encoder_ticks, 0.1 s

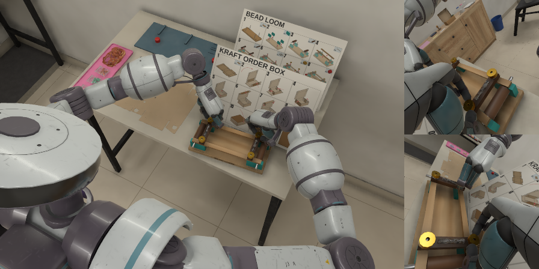R joints 60 50 -55 98 81 -59 -33, 673 -199 883, 1 -1 -100, 40 92 -1, 9, tips 25 38 132, 26 82 134, 9 54 81. L joints 66 25 -56 85 86 -83 -67, 655 -4 883, 1 1 -100, 39 92 1, 10, tips 24 -38 133, 26 -82 135, 9 -54 81. Torso joints 525. Base. Camera -41 -398 2068, 45 28 -85, 47 -88 -5
2734,2622,1425,3166,2972,1379,1670,9,25,38,132,26,82,134,9,54,81,2799,2335,1409,3013,3028,1099,1289,10,24,-38,133,26,-82,135,9,-54,81,525,0,0,2048

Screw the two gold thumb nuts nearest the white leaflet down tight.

2775,2576,1415,3076,3107,1248,1369,8,25,39,132,26,81,134,9,54,81,2747,2379,1440,3106,2925,1217,1543,9,24,-38,133,26,-81,135,9,-54,81,525,0,0,2048
